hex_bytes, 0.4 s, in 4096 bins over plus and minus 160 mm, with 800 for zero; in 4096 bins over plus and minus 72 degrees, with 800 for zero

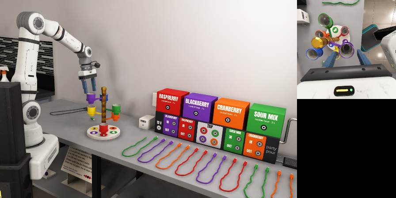R -331 362 1494, 16 98 -7, -44 1 -90, 68. Base. Camera 1518, 1 26 97, 100 -5 0

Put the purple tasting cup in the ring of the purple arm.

7F97FC418800800800185800800800
